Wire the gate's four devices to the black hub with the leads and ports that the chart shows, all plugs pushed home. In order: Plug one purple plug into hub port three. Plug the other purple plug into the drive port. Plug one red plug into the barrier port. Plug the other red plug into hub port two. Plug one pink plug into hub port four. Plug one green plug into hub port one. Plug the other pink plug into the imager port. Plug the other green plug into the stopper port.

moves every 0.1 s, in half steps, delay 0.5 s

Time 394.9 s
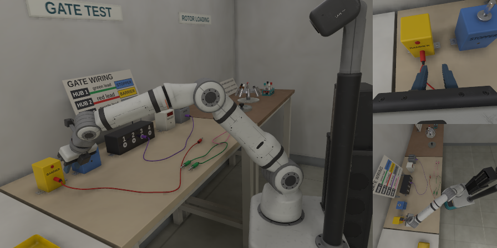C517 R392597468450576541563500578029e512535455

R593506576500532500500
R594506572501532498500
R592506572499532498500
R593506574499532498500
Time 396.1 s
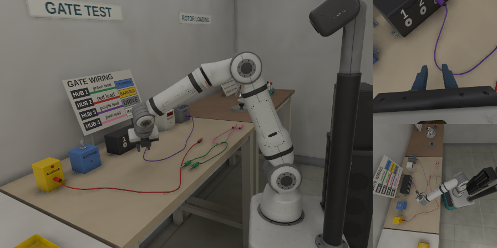C517 R447601510484578561597501525029e541520466

R593506570500532500500
R593506570499532498500
R593504570499532498500
R593504570501532498500
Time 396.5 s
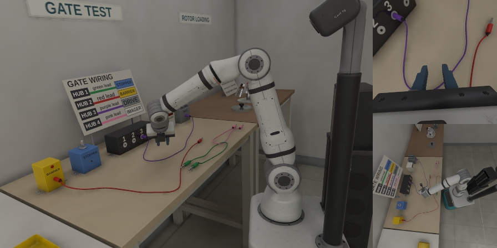C517 R466602525498578563600500503029e549518469

R588504564500530500500
R572504553500524500500
R552502537501518498500
R526500520
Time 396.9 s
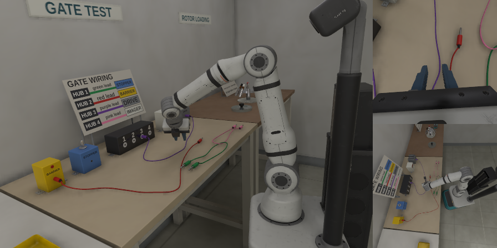C517 R485603539512578561598500481029e555517470

R509500507
R499500502500500500500
hold
R499504502
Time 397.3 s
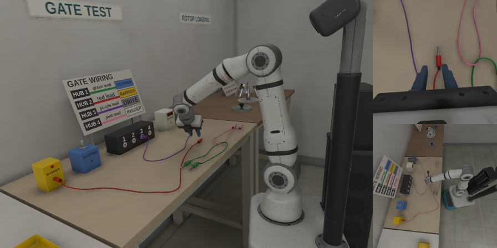C517 R503604551524579557592499462029e558516473

R506520508
R510540517
R507546519
R506540514
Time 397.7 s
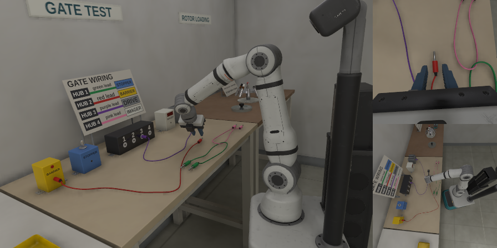C517 R504604552525578557592499460029e558516473

R503526505
R501512502
hold
hold
